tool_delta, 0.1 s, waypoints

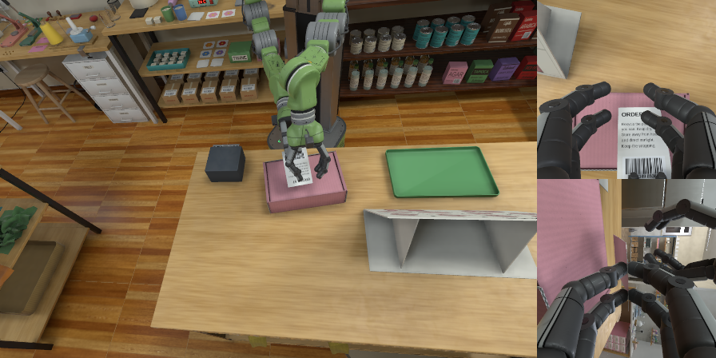R -19 677 546, 8 24 -97, 2 -97 -24, 0, tips 18 -5 146, 18 8 146, -18 8 147, -18 -5 147. L 21 645 441, 3 90 -44, -100 0 -8, 35, tips 19 26 147, 18 -25 147, -18 -26 147, -18 26 146. Base. Camera 829, -12 83 55, 99 14 0

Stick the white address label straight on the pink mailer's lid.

R500491504t500505498i500493497m500491496r500508496 L495504508501500499501t500500500i500500500m500500500r500500500 B500500500
